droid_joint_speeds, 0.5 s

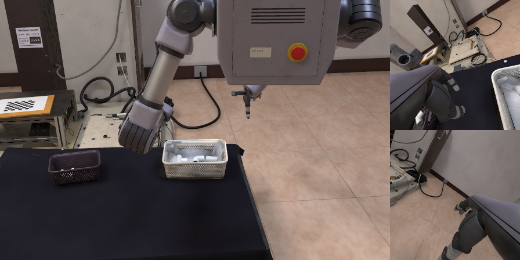R joints 46 -17 21 130 22 -134, 691 22 428, 27 0 -96, 96 0 27, 96, tips 15 -12 123, 26 105 124, 5 106 125, -16 106 122, -40 102 103. L joints -23 24 107 -6 -56 51, 355 436 432, 0 0 -100, -83 -56 -1, 21, tips 15 -21 125, 23 -71 126, 5 -43 74, -11 -40 66, -27 -38 59. Torso joints 142. Base. Camera -1149 119 1210, 90 7 -44, 7 -100 -2

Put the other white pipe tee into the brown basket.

[0.03, -0.01, -0.06, -0.06, -0.01, 0.07, 0.00, 0.000, 0.000, 0.000, 0.000, 0.000, 0.000, 0.000, 0.000, 0.000, 0.000, 0.000, 0.000, 0.000, 0.000, 0.000, 0.16, -0.60, 0.05, -0.07, 0.00, -0.92, 0.78, 0.000, 0.000, 0.000, 0.000, 0.000, 0.000, 0.000, 0.000, 0.000, 0.000, 0.000, 0.000, 0.000, 0.000, 0.000, 0.000, 0.000, 0.000, 0.000]
